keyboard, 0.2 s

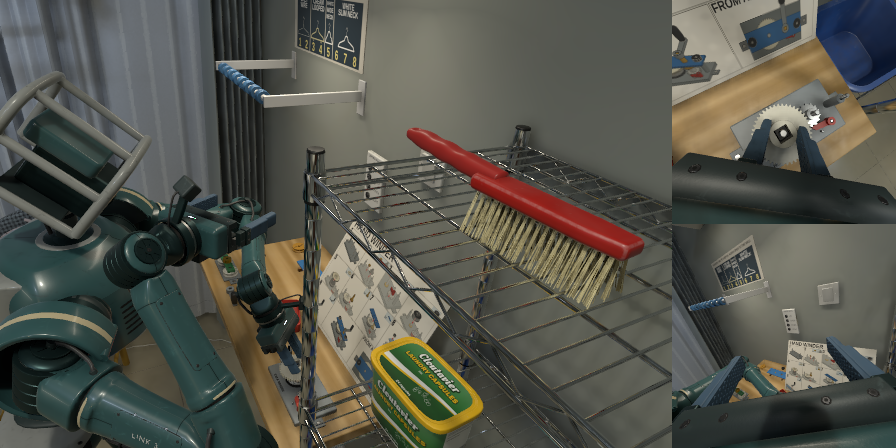R -141 350 689, 47 7 88, 88 0 -47, 110. L -46 782 792, 46 88 -14, -28 0 -96, 35. Base. Camera 850, 2 47 88, 100 -5 0

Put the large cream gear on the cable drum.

L> f4 x34
